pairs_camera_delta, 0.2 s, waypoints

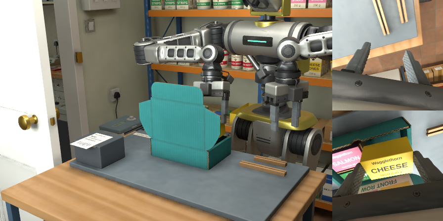R 142 28 1257, -3 100 2, 80 4 -60, 87. L 329 39 1083, 4 96 29, 91 -15 38, 60. Base. Camera 1390, -4 -96 -29

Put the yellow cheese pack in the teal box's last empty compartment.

R: position x=+0 y=+18 z=+6 grip=-4 | L: position x=+0 y=+0 z=+0 | base forward=+0 left=+0 turn_left=+0.0
